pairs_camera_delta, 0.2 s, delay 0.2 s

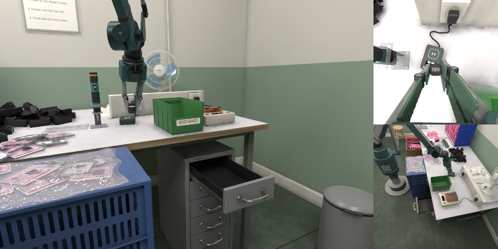R -265 -96 1074, -17 81 56, 90 -11 43, 32. Camera 467, -2 -98 -22

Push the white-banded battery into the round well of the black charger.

position x=-8 y=-1 z=+13 rotation rx=-0.3 ry=+0.1 rz=-0.4 grip=-9
